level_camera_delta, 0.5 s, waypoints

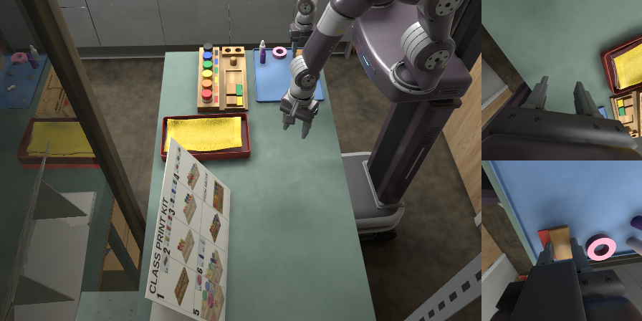R 230 1089 1300, 0 100 0, -100 0 -3, 36. L 161 950 799, 1 100 0, -84 1 55, 50. Base. Camera 1120, 0 81 58, 100 0 0

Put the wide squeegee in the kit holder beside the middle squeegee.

R494468491500500500493 L500500500500500500500 B500500500
